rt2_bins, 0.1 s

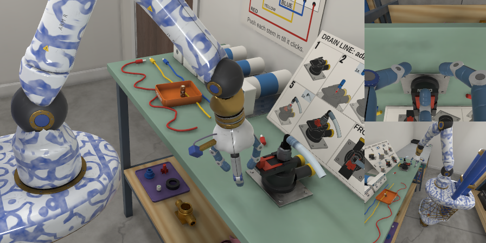R 434 -208 85, 26 0 -97, 49 86 13, 45, tips 0 -31 146, 26 16 146, -26 15 146. Base. Camera -20 -788 674, 39 74 -54, 89 -45 3

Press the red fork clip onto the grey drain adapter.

0 128 128 128 128 128 128 174 128 128 128 128 128 128 128 128 128 128 128 128
